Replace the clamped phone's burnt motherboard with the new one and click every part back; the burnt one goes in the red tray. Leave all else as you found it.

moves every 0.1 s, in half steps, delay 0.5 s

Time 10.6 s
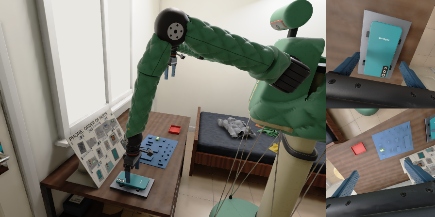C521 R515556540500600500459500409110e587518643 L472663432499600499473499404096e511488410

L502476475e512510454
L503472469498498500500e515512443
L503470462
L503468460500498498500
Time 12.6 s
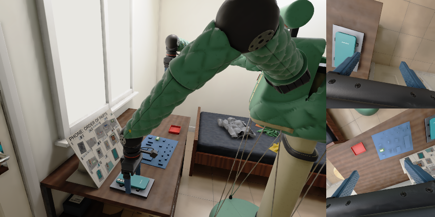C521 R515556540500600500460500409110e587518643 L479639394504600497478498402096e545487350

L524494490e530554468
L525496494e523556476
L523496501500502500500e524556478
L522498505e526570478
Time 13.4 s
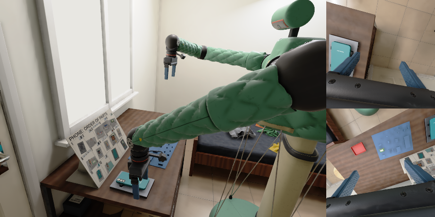C521 R515556540500600500460500409110e587518643 L488638388506600497478498402096e567508327

L516496517e536610485
L521508520500502500500e562686485
L506500527501502504500e556684493
L501496529503502505500e530630507
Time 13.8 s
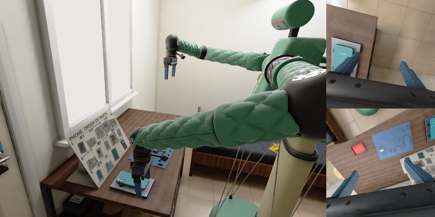C521 R515556540500600500460500409110e587518643 L490640391506600497477499403096e572520323

L495488532e508590517
L501500531500500502500e507590519
L501496529501500504500e505578519
L502496526e499570523
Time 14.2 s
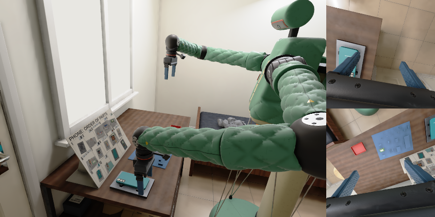C521 R515556540500600500460500409110e587518643 L492642396506600498475500403096e579538320

L502494524500502502500e497564523
R504496499 L501494520500502502500e497556521
L500494518e495552522
L502494518500500502500e495548522
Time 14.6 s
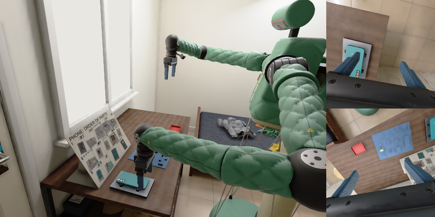C521 R515556540500600500460500409110e587518643 L490641403503600499474500403096e583557322

L501494514e494538518
L503496512e493530516
L502496508e493524514
L503496503e495520512
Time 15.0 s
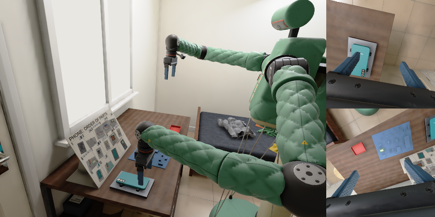C521 R515556540500600500460500409110e587518643 L490640408501600500473500404096e584568325

hold
hold
hold
hold
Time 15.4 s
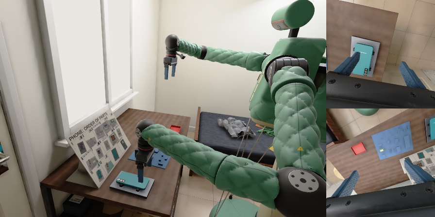C521 R515556540500600500460500409110e587518643 L489640411501600500473500404096e584574327

L504494499
L506492501
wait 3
L496498509
L487504522500500502500
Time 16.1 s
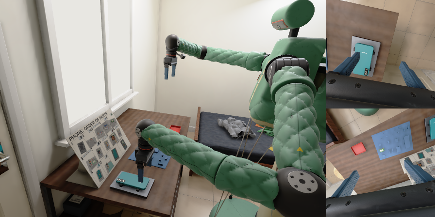C521 R515556540500600500460500409110e587518643 L489640411501600500473500404096e584574327

L475516535
L469528542
L467536545
L469542542
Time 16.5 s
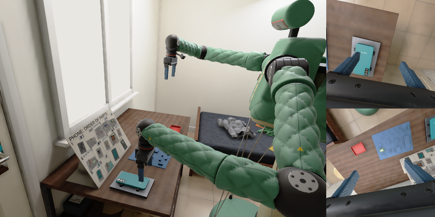C521 R515556540500600500460500409110e587518643 L490639411501600500473500404096e584574327

L472544537
L474546537499502502500
L476548537
L477550534
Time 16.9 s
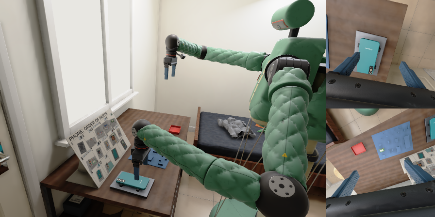C521 R515556540500600500460500409110e587518643 L483645419500600500473500404096e579583334

L482544527
L488536517
L496526507
L500510502
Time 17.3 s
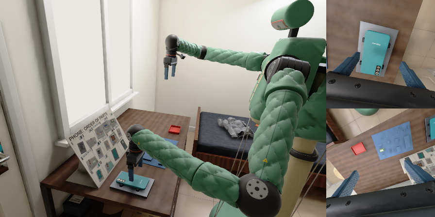C521 R515556540500600500460500409110e587518643 L476655428500600500472500404096e574595344

hold
hold
hold
hold
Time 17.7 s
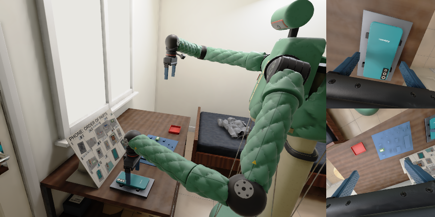C521 R515556540500600500460500409110e587518643 L472666433500600500472500404096e571603353

L502506501500498500500
L502516501
L502520501
L502516501500500500500
L504510499
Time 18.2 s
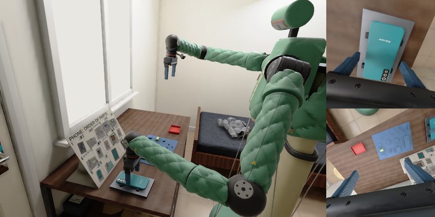C521 R515556540500600500460500409110e587518643 L472666433499600500472500404096e571603353

hold
L502498500
hold
hold
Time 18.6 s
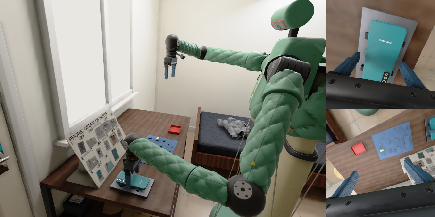C521 R515556540500600500460500409110e587518643 L472670433500600500473500404096e572605354

hold
L502496501500500500463
hold
hold
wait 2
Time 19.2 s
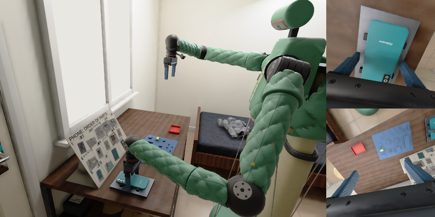C521 R515556540500600500460500409110e587518643 L472672433500600500473500404096e572605355

hold
hold
hold
L504482501
L504468501
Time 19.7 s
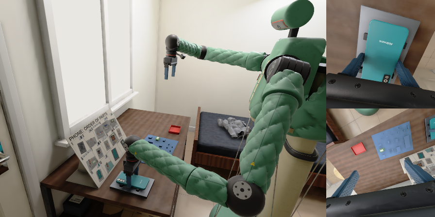C521 R515556540500600500460500409110e587518643 L472672433500600500473500404076e572605355

L504460501
L504464507
L507472531
L512484559500502500500
L514492577
L516494587500502500500
L517496590
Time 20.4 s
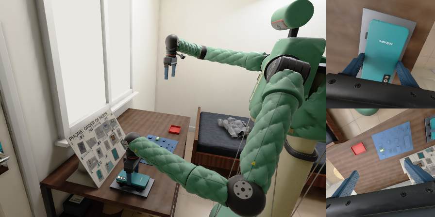C521 R515556540500600500460500409110e587518643 L472667433500600500473500404076e571604353

L518498592500502500500
L517500588500502500500
L517502590
L519504590502502500500
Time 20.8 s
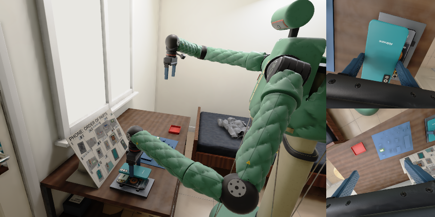C521 R515556540500600500460500409110e587518643 L474664444500600500472500404076e568607359

L517508589
L516516585500502502500
L514520577
L512528553500502500500
